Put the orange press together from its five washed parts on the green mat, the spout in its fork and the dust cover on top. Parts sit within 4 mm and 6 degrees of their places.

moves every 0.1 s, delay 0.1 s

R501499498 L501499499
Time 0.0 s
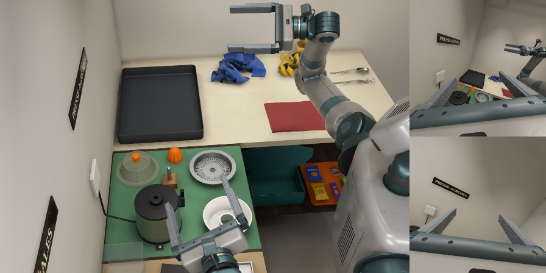C544 R515650524401507508505465594128e592718560 L496686404474507596588461526128e514765325

R494506498499501498500
R482516497498501494500
R468529496496502490500
R458539494494503487500
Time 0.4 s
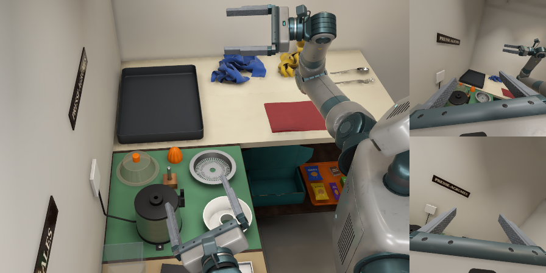C544 R512654523401511509505466594128e592718560 L496686404474507596588461526128e513765325

R456543492494504486500
R460541491494504487500
R465538491495503488500
R470535492495502489500e505466504
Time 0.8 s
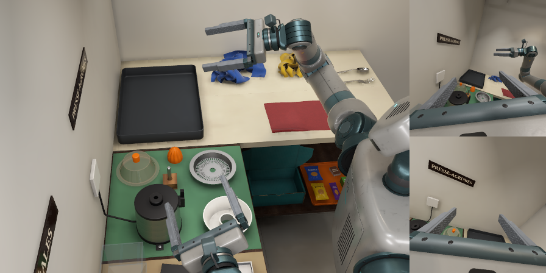C544 R497668521405528512504472596128e596709562 L495686404474507596588461527128e513765325

R474532492496502490500e485486501
R477529492496502491500e467504497
R476529490496502491500e457515495
R472536488495502489500e449518490
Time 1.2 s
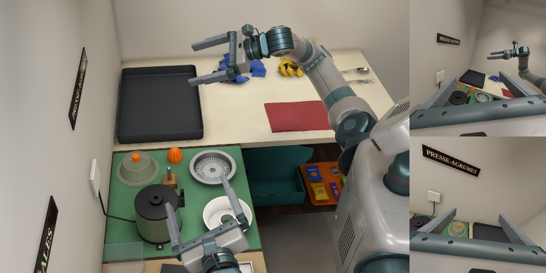C544 R487680518409540513503476597128e593702562 L496686404474507596588461527128e514765325

R468545484494503487460e443522486
R466553481494504485460
R467557478494504484460
R470559477494504484460
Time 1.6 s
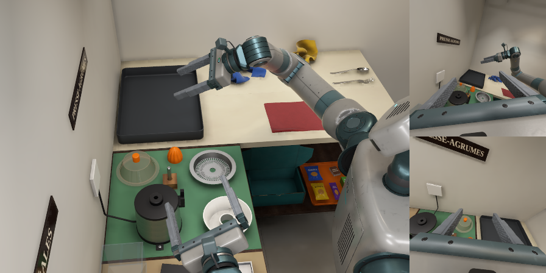C544 R475698512419557513504483598081e570712556 L495686404474507596588461527128e513765325

R473560477493504484500
R477561478493504484500
R480563478493504484500
R484565479493504484500
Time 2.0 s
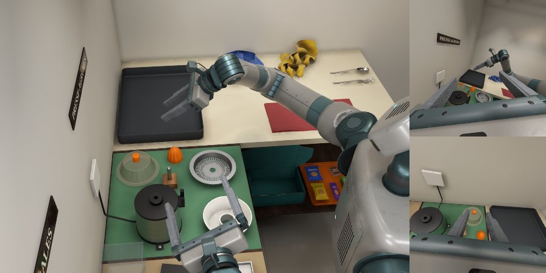C544 R467717506430571512505489599050e559718550 L495686404474507596588461527128e513765326

R487566479493504484500e480519483
R491567482493504484500e487513488
R495565485494504485500
R498560488494504486500
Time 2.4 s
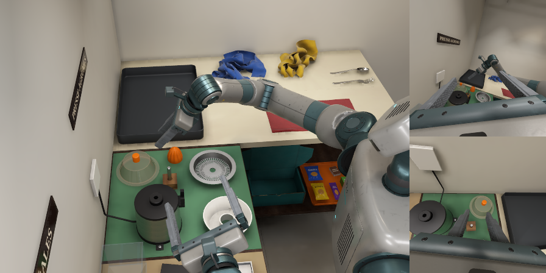C544 R462741499446584508509496600050e552725544 L495686404474507596588461527128e513765326

R501552492495503488500
R501539495496502492500
R502525497
R501513498
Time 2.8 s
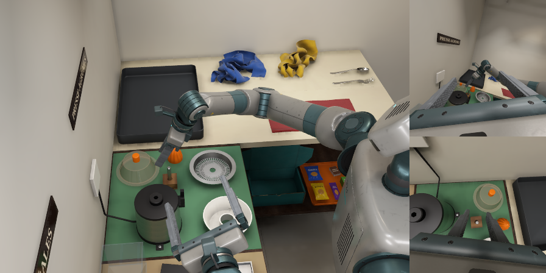C544 R462758496458591505512500599050e551731541 L495686404474507596588461526128e513765326

hold
hold
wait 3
R502498499
R502497499
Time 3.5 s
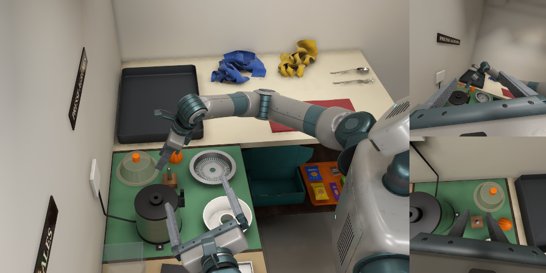C544 R462761496458591505512500599050e552733540 L495686404474507596588461526128e513765326

hold
hold
hold
R506509499500494500500
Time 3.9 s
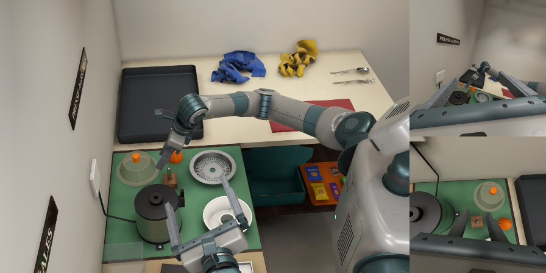C544 R462760496458591505512500599050e552733540 L495686404474507596588461526128e513765326

R510521500500487500500
R511532500500482500500
R509535499500482500500
R505533498500487500500
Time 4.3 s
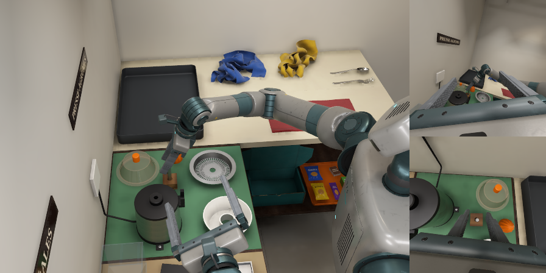C544 R465769496458591498495500600050e559734544 L496686404474507596588461526128e513765326

R502529499
R501522499
R501516499
R501510499
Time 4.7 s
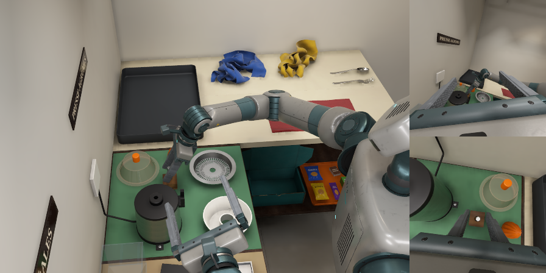C544 R465778496459591495489500599050e562737544 L495686404474507596588461526128e513765326

hold
hold
R501499499
R501499499500500500460
R501499499500500500460
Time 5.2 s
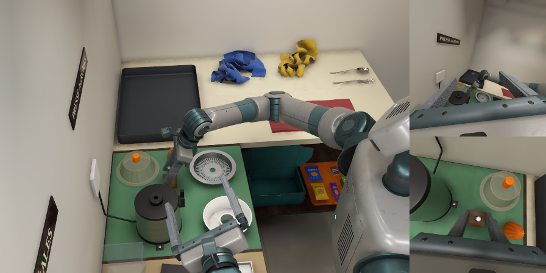C544 R465780496458591495489500599050e563738544 L495686404474507596588461526128e513765326

R501498499500500500460
R501498499501500500482
hold
hold
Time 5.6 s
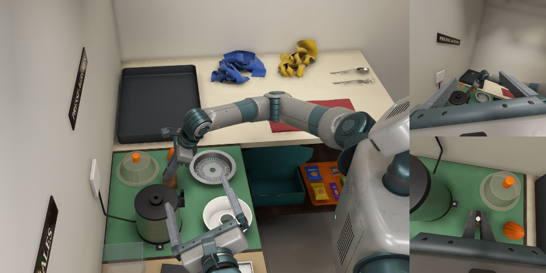C544 R465780496459591496489500599012e563738544 L495686404474507596588461526128e513765326

hold
hold
R501484499
R501468498
R499450493
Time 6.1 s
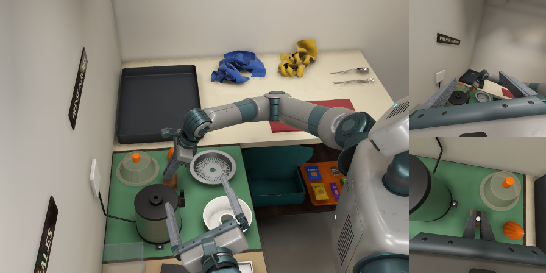C544 R465779496459591496489500599012e562738544 L495686404474507596588461526128e513765326

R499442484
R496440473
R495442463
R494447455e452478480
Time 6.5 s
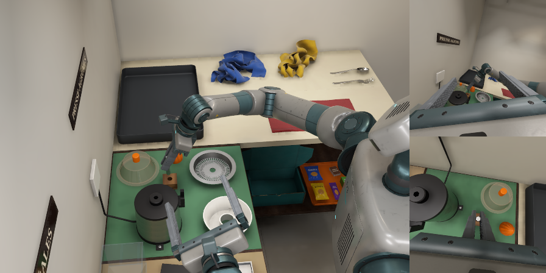C544 R464759491458591496489499599012e551731541 L496686404474507596588461526128e513765326

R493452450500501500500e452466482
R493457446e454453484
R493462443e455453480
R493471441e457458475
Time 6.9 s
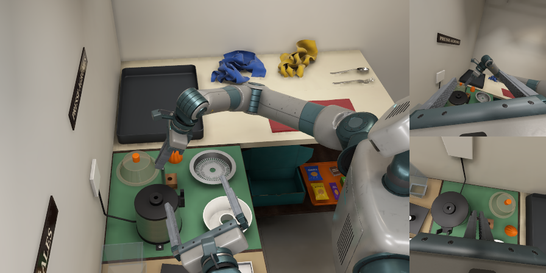C544 R462745476458591497490499599000e539721536 L495686404474507596588461526128e513765326

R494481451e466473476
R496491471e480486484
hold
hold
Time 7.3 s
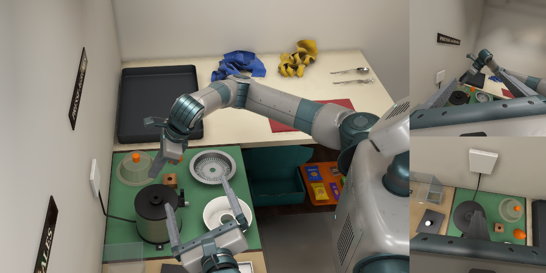C544 R460737459459591497490499599000e526710528 L495686403474507596588461526128e513765326

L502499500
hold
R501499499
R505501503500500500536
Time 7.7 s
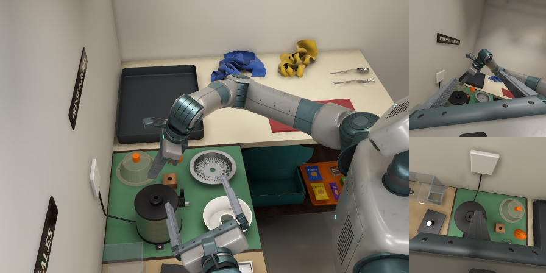C544 R460737459459591496490500599000e527710528 L496686404474507596588461526128e513765325

R515507511
R527513522
R538520531
R543527535500499500500
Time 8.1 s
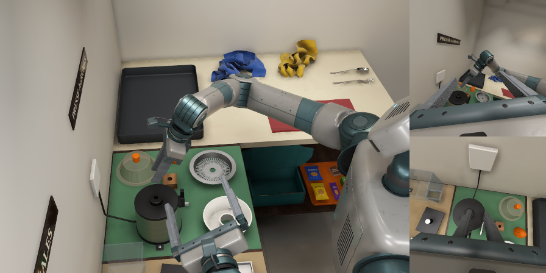C544 R464739462458591496490500599036e531711532 L495686403474507596588461526128e513765325

R541536533
R533545525500499500500
R522555514
R512558505
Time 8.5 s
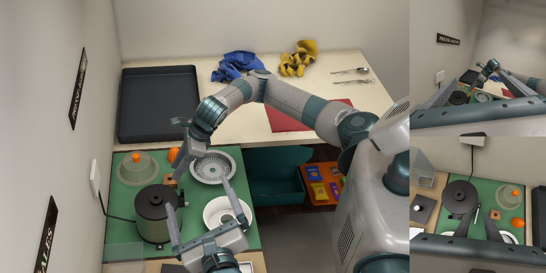C544 R477751474458591496489500599036e548716544 L496686404474507596588461526128e513765325

R506556499500499500500
R503547497
R502534497
R501521497
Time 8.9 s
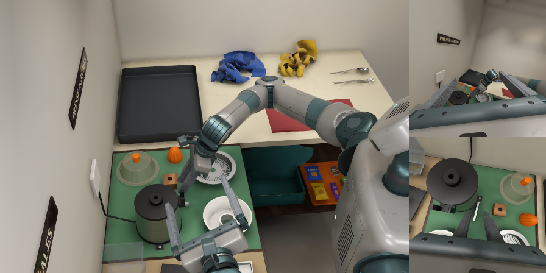C544 R480770475458591495488500599036e556725546 L495686404474507596588461526128e513765325

R501511498
hold
hold
hold
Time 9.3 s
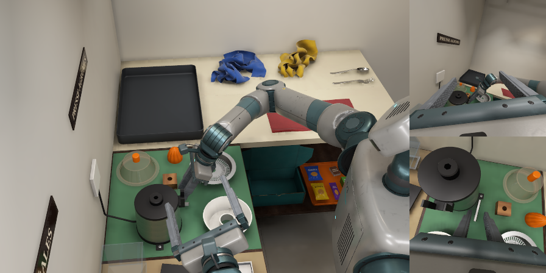C544 R480776475458591495488500599036e557728546 L496686404474507596588461526128e513765325

R501509498500504501494e499504498
R501520497500508502500
R502527496500510502500
R502526497500508501500
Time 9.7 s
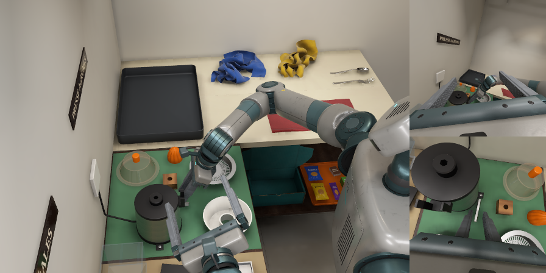C544 R480780474457590497493500600030e557729545 L496686404474507596588461526128e514765325

R502521499500505501500
R501516499
R501511499
R501508499
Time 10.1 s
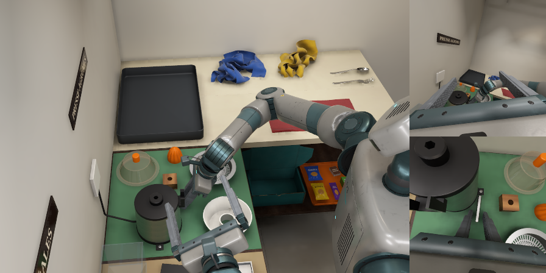C544 R480788474456590500499500600030e558734543 L496686404474507596588461526128e514765325

R501505499
R501503499
hold
hold
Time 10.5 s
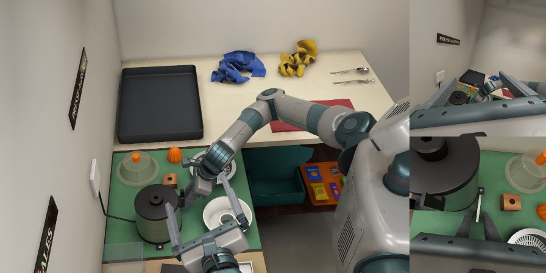C544 R480789474456590500499500600030e559735543 L496686404474507596588461526128e514765325

R501502500500500500470
hold
hold
R500502499
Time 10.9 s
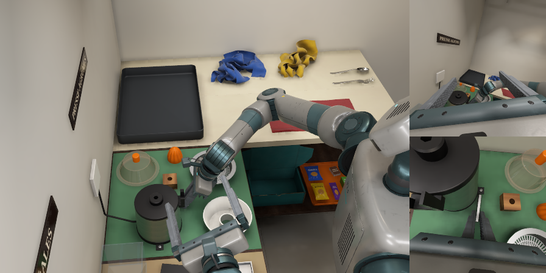C544 R481789474455589500499500600013e559735543 L496686404474507596588461526128e514765325

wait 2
R501490501499501498500
R501480503498502497500
R501470504494506493500
R503469503490509490500
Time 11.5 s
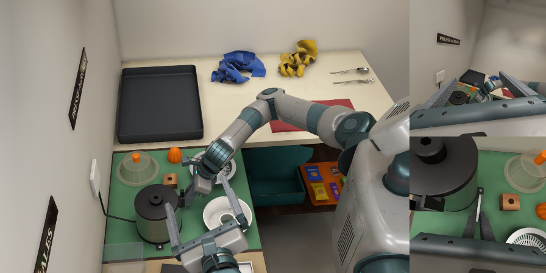C544 R481786475458591499501501600013e558733544 L495686404474507596588461526128e513765325

R504469502488512487500
R504470501487513486500
R503470500487514485500
R503470499487513485500
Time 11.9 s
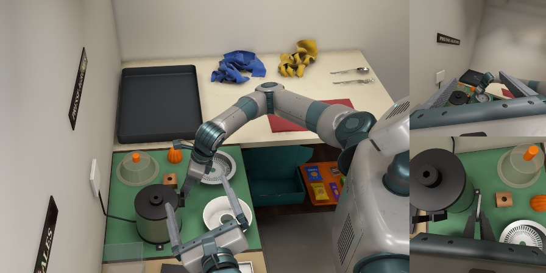C544 R481777476470595492514512598013e556729545 L496686404474507596588461526128e513765325

R503470499487513485500e488486499
R502470498487513486500
R501470498486514486500
R500469497486514486500
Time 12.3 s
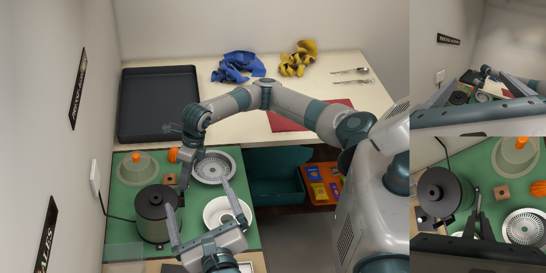C544 R482766476487597479535524591013e551723544 L496686404474507596588461526128e513765325

R500469496487513486500
R499469495487513486500
R499469494487513486500
R497469494487513486500
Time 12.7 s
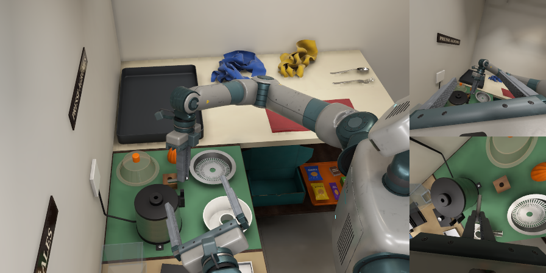C544 R482757475498594467551529581013e549721543 L496686404474507596588461526128e513765325

R497469492487513485500
R495469491487513485500
R494469490486513486500
R492470488486514486500
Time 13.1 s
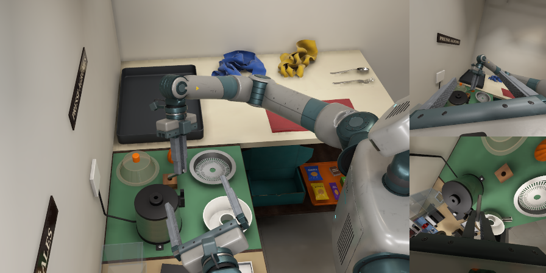C544 R480745472509586450571530564013e544719541 L496686404474507596588461526128e513765325

R491471487487514486500
R489472485487513486500
R487475483487513486500
R485477481486513486500
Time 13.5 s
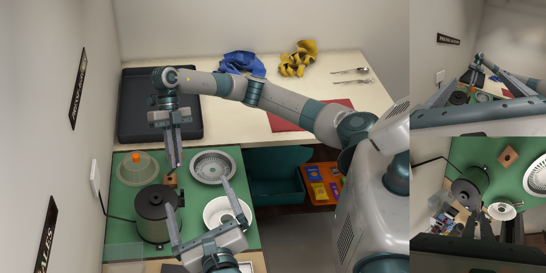C544 R477737469513577437583526549013e541718539 L496686404474507596588461526128e513765325

R484481480486514486500
R482486478486514486500
R481493477487513485500
R481500478487513485500
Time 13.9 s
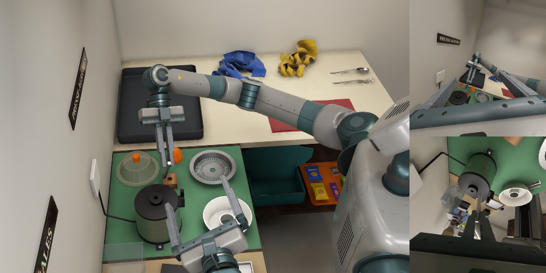C544 R471730461514561422594515529013e537720535 L496686404474507596588461526128e513765325

R482508480487513486500
R484513483488513488500
R489514488491509492500
R493513492
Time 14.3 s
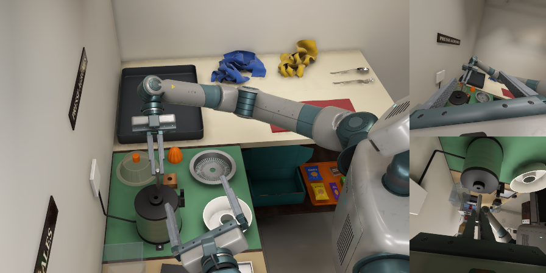C544 R465732455512548413599503515013e536725532 L495686404474507596588461526128e513765325

R497508496
R499504498
hold
R501500499
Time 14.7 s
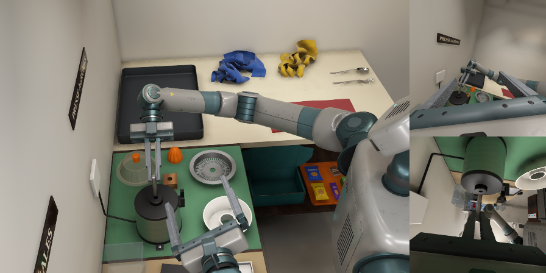C544 R463736453510544411599500511013e536729531 L495686404474507596588461526128e513765325

hold
hold
R501503499
R501507498501500499500
R501511498
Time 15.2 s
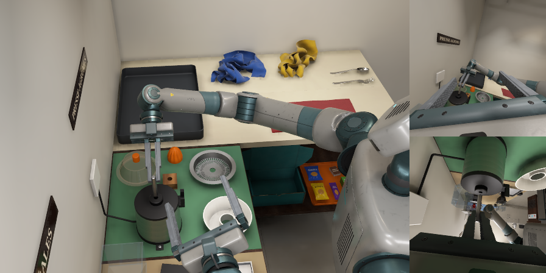C544 R463737453510545411599500511013e536729531 L496686404474507596588461526128e513765325

R501510499
R501507499
hold
hold
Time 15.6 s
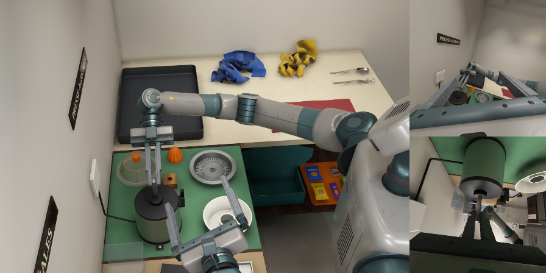C544 R463740453511545411599499511013e537730531 L495686404474507596588461526128e513765325

hold
R501504499
R501509499
R501512499
R501510499
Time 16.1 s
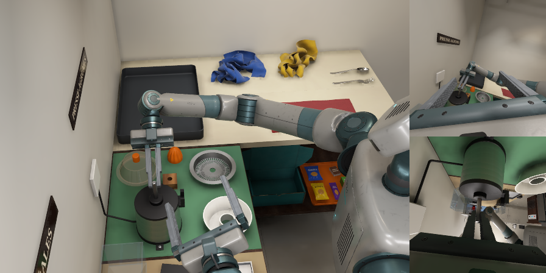C544 R463743453511545411599499511013e537731530 L496686404474507596588461526128e513765325

R501506499
R501503499
hold
hold
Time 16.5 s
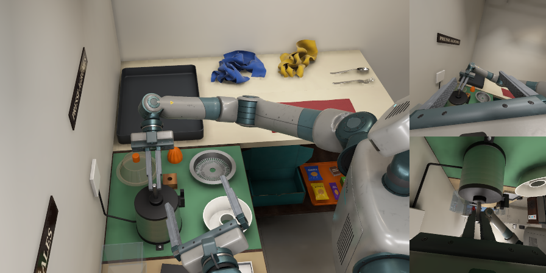C544 R463745453511545411599499511013e537732530 L496686404474507596588461526128e513765325

hold
hold
R501500499500500500537
hold
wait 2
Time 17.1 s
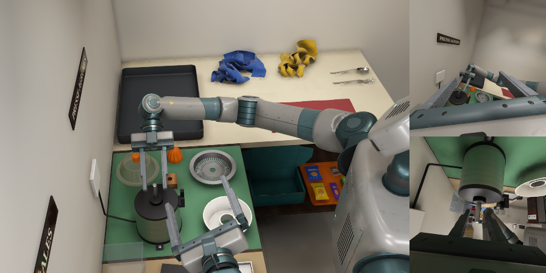C544 R463745453511545411599499511050e537732530 L495686404474507596588461526128e513765325

R501493499500499501500
R502483499500498502500
R502475499500495505500
R503474499501490509500
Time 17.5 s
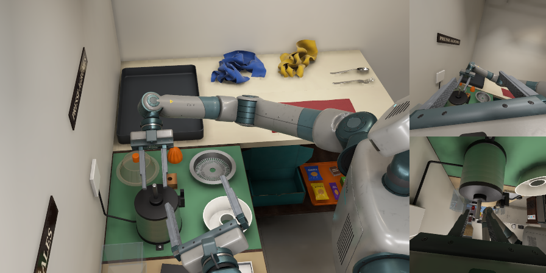C544 R463741453512545411599501514050e536730530 L496686404474507596588461526128e513765325

R502475500502486513500
R503477500502483515500
R506480500502483516500
R511486500501483516500
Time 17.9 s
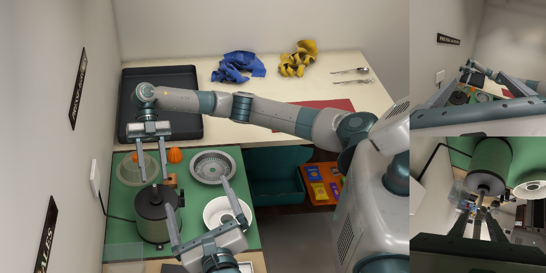C544 R464733453520549415593517531050e530725527 L495686404474507596588461526128e513765325

R517493500501483516500
R521500501501483517500
R523505501502482517500
R523508501502483516500
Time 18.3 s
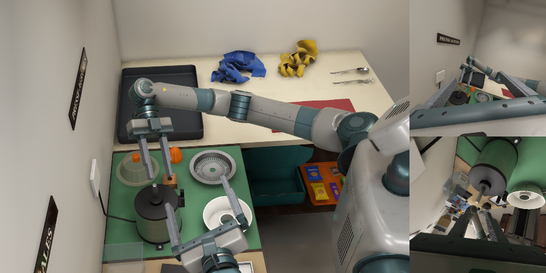C544 R469732454525553419582532547050e530724527 L496686404474507596588461526128e513765325

R523509501502482516500e504497505
R522510501502483516500e504496506
R522511501502482516500e505497506
R521511501502483516500e505499505
